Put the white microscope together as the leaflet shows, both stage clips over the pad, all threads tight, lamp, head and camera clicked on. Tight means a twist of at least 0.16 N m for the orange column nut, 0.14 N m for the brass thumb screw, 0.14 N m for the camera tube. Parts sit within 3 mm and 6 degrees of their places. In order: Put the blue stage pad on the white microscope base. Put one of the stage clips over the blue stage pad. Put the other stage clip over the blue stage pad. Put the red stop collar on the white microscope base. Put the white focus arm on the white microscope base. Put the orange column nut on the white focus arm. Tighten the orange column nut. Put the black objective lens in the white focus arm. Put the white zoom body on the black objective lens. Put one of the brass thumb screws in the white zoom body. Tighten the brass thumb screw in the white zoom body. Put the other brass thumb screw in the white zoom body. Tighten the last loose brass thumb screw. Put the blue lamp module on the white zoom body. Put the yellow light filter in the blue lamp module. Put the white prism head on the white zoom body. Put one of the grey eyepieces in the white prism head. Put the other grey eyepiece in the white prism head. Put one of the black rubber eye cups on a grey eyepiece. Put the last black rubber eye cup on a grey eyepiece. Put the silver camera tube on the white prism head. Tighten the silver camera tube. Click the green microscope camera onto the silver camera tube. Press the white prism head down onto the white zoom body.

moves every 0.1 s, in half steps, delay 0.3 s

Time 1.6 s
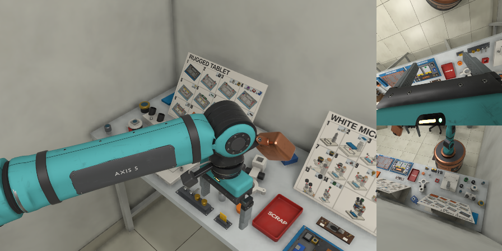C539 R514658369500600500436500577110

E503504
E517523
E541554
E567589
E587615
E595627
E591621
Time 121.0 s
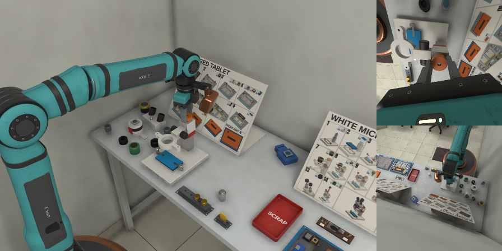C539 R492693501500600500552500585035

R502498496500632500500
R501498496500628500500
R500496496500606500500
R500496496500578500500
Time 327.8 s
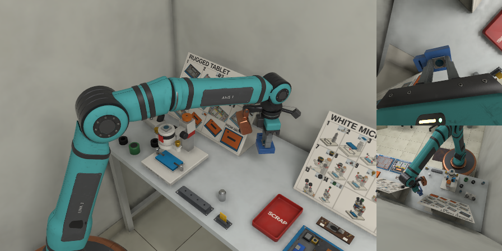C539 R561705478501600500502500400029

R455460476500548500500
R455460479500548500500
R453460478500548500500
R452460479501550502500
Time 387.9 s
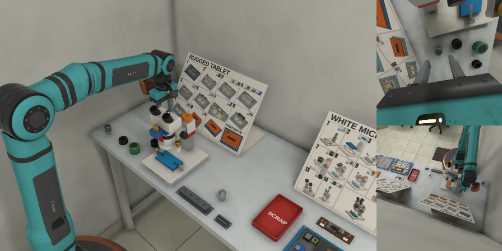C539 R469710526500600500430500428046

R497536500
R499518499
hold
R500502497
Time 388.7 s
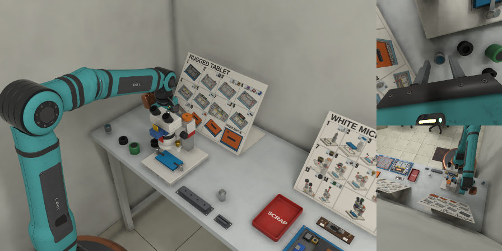C539 R469724527500600500430500428046

hold
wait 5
R500508497500500500492
R499518499
R499524496
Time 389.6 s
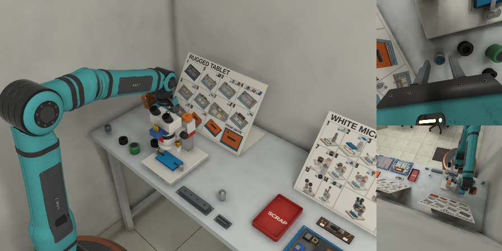C539 R469724527500600500430500428046

R499522496
R499514496
hold
R499502499
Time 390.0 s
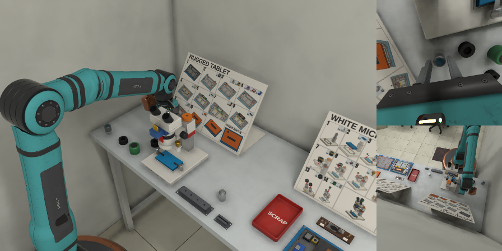C539 R469727527500600500430500428038

hold
hold
R500500497
hold
hold
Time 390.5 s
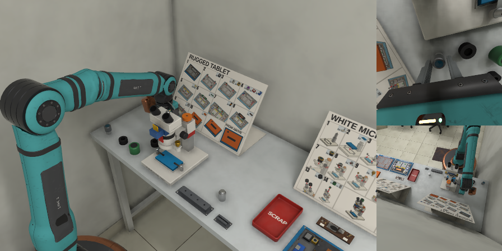C539 R469728527500600500430500428038

hold
R500500500500500500494
hold
R499500499500500500494
R500498497
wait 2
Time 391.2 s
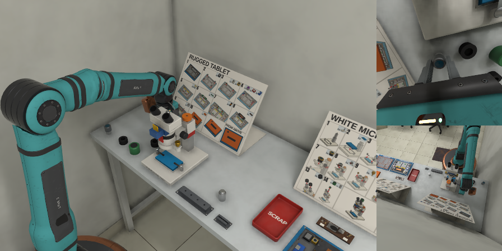C539 R469729527500600500430500428029

R500498497501500501494
hold
hold
hold
hold
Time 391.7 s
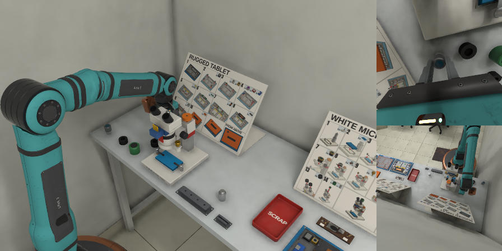C539 R469728527500600500430500428029

R499496499
R499490499
R497484500
R497472500
R497460500
R496440501
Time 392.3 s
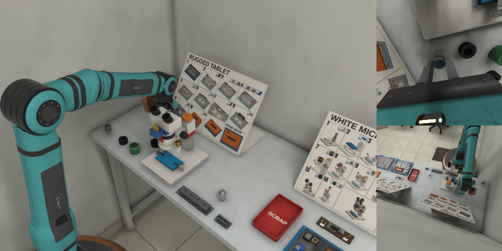C539 R469727527499600500430500428029

R494420500
R493398498501500499500
R493382496
R493374490503500497500
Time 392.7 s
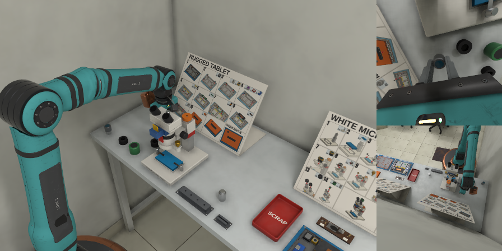C539 R468721527499600500430500428029

R495372483504500496500
R495372472506500494500
R495374463509500492500
R494376456509500489500
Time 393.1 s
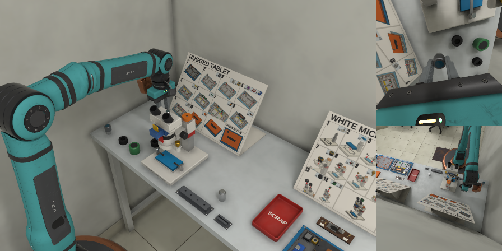C539 R467699526501600502430502428029

R492378452509500489500
R492380446511500489500
R493384438512500489500
R496398424513500487500
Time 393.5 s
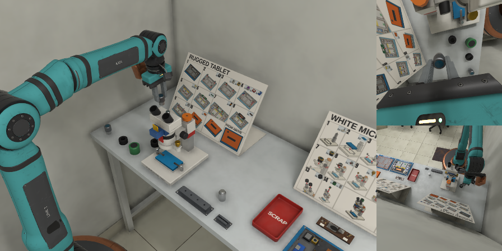C539 R466678520506600507431509428029

R497414408514500486500
R500438394516500485500
R504456383517500483500
R502470378516502482500
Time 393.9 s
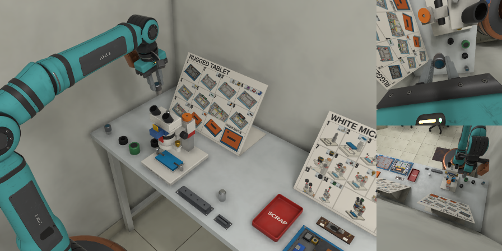C539 R465663511512598513432518429029

R502480378514502483500
R502484390513502485500
R503488402513500487500
R504492418511500489500
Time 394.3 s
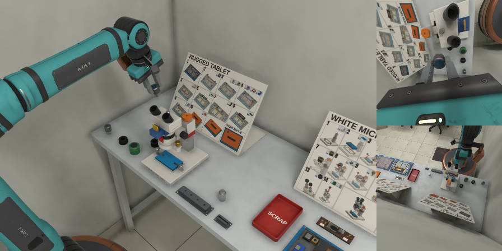C539 R466655492521595522434530432029

R508498428509500492500
R516508442507500493500
R525518454
R529528469
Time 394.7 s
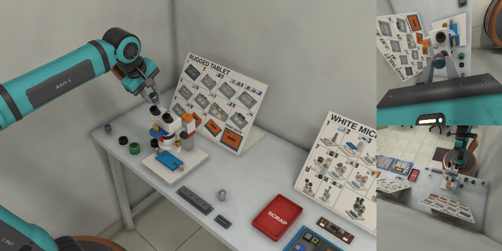C539 R466653476528591530436541434029

R529532481
R521528490
R513524496
R507514499
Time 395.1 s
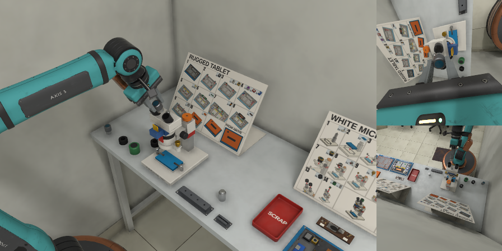C539 R470657470529590531437543435029

R503508497
R501504499
hold
hold
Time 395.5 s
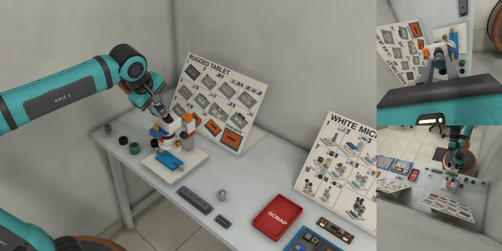C539 R472660470530590531437543435029

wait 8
R500500497
R500502497
hold
R501504499
R501504499
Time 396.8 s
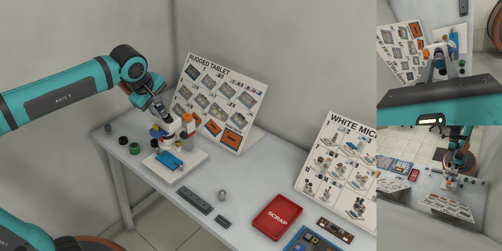C539 R472661470530590531437543435029

hold
hold
hold
R501500496
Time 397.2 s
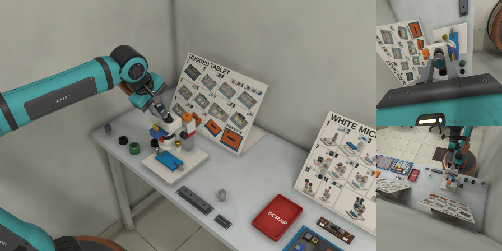C539 R472661470530590531437543435029

hold
hold
R500500497
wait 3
R500498497
R503498497
hold
hold
R500498497
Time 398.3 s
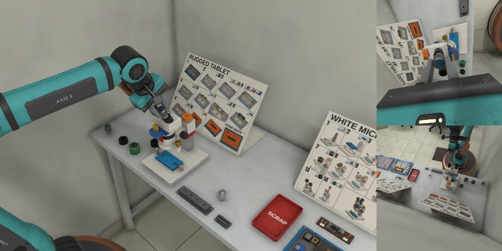C539 R473662470530590531437543435029

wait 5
R500500497
hold
R500502497
hold
R500502497
hold
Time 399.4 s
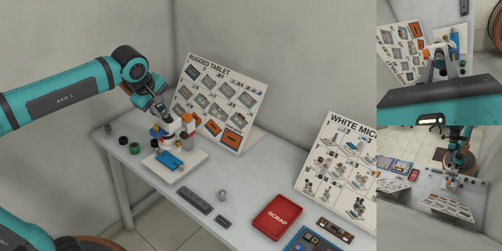C539 R473662471530590531437543435029

R501502496
R503502497
R501502499
R501502499
hold
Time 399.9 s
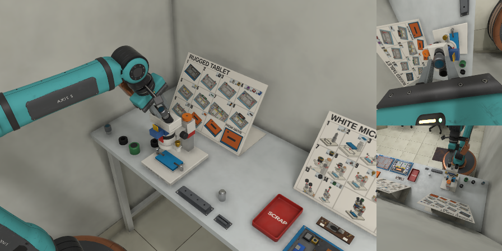C539 R473662471530590531437543435029

hold
R500500497
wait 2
R500500497
R500502497
R501504499
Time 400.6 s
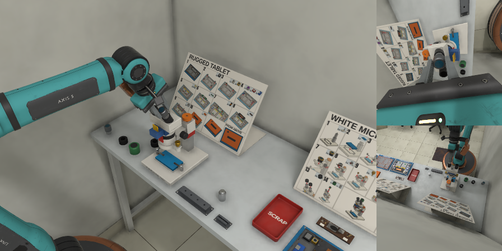C539 R473663471530590531437543435029

R501508499
R503510500
R503510500
R503510500
R501508499
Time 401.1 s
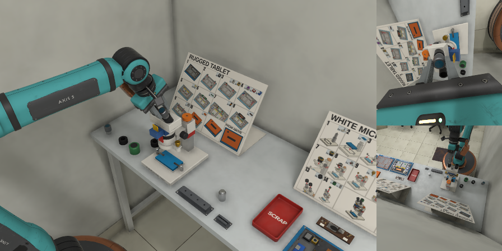C539 R473664471530590531437543435029

R501506499
R501506499
R501506499
R501504499
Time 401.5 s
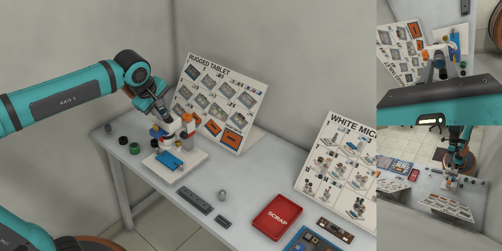C539 R474665472530590531437543435029

R501502499
R501502499
hold
hold
hold
